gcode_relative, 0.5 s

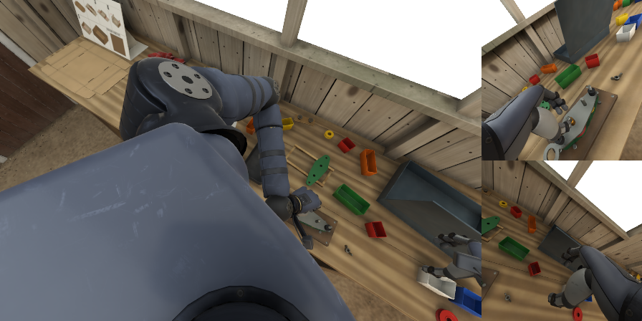R 473 -196 1106, 0 0 -100, 96 26 0, 66, tips 15 6 124, 24 87 125, 6 87 126, -10 40 65, -22 38 59. L 325 30 941, 12 -16 -98, -99 -1 -12, 19, tips 16 -29 124, 24 -64 126, 7 -63 125, -10 -41 57, -22 -42 52. Base. Head 62 66. Camera 78 53 1588, 19 36 -91, 88 -47 0

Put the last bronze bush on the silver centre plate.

T1 G91 G1 X27.0 Y-94.7 Z-62.8 A-0.2 B0.1 C-19.5 S66.5
T2 G91 G1 X34.6 Y39.1 Z59.1 A7.0 B5.4 C-0.3 S20.5
T2 M100 (ring) 0.1 0.1 5.0
T2 M100 (little) 0.8 2.1 5.1
